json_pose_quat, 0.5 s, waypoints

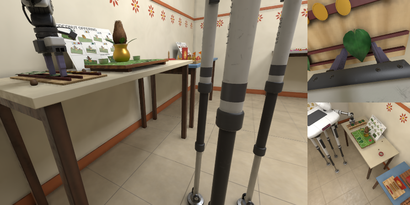R 685 -6 807, -1 0 -100, -92 38 0, 65. Base. Camera 243 496 866, 15 -93 -33, -99 -14 -5
{"arm": {"position": [0.685, -0.006, 0.807], "rotation": [0.003, 0.556, -0.831, 0.000], "gripper": 0.065}, "base": [0.000, 0.000, 0.000]}

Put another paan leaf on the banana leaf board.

{"arm": {"position": [0.681, -0.010, 0.819], "rotation": [0.003, 0.567, -0.824, 0.000], "gripper": 0.060}}
